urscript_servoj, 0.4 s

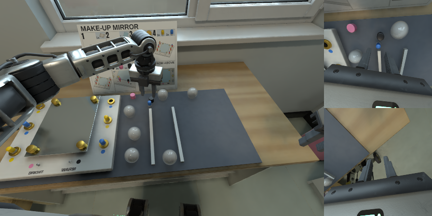R joints 96 94 -103 126 86 -85 50, 301 -384 156, 0 0 -100, -30 -96 0, 30. L joints 70 20 -77 74 -109 91 -135, 513 94 92, 0 1 -100, -12 -99 -1, 36. Torso joints 403. Base. Head 5 52. Camera 115 6 509, 61 5 -79, 8 -100 0
servoj([1.6811, 1.6439, -1.8005, 2.2032, 1.4930, -1.4802, 0.8649]) # right
rq_move(185) # right
servoj([1.2283, 0.3553, -1.3463, 1.2976, -1.9070, 1.5850, -2.3545]) # left
rq_move(171) # left
set_torso([0.403])
set_base([0.000, 0.000, 0.0000])
set_head([0.0790, 0.9069])

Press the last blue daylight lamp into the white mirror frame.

servoj([1.6811, 1.6448, -1.8004, 2.2037, 1.4929, -1.4801, 0.8647]) # right
servoj([1.1816, 0.3366, -1.3742, 1.2432, -1.9378, 1.5161, -2.3772]) # left
set_base([0.000, 0.000, 0.0004])
